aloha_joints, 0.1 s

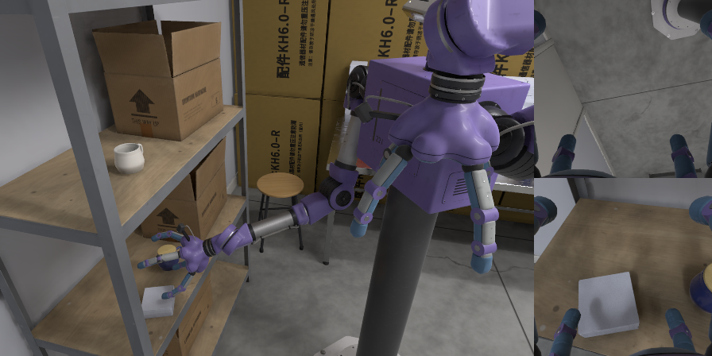R joints 11 -8 70 -49 -28 -161, 759 -258 154, 87 -27 -42, -49 -55 -68, 178, tips 0 -99 179, 99 0 179, 0 99 179, -99 0 179. L joints 24 135 129 -72 102 -95, 328 364 694, 0 0 -100, 0 -100 0, 195, tips 0 110 179, 110 0 179, 0 -110 179, -110 0 179. Camera 689 711 1001, -27 -83 -49, -95 31 0
[0.419, 2.358, 2.251, -1.263, 1.787, -1.665, 1.00, 0.000, 0.110, 0.179, 0.110, 0.000, 0.179, 0.000, -0.110, 0.179, -0.110, 0.000, 0.179, 0.186, -0.133, 1.222, -0.850, -0.495, -2.804, 0.91, 0.000, -0.099, 0.179, 0.099, 0.000, 0.179, 0.000, 0.099, 0.179, -0.099, 0.000, 0.179]

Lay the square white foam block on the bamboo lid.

[0.421, 2.354, 2.251, -1.265, 1.789, -1.664, 1.00, 0.000, 0.110, 0.179, 0.110, 0.000, 0.179, 0.000, -0.110, 0.179, -0.110, 0.000, 0.179, 0.223, -0.154, 1.183, -0.786, -0.512, -2.903, 0.91, 0.000, -0.099, 0.179, 0.099, 0.000, 0.179, 0.000, 0.099, 0.179, -0.098, 0.000, 0.179]
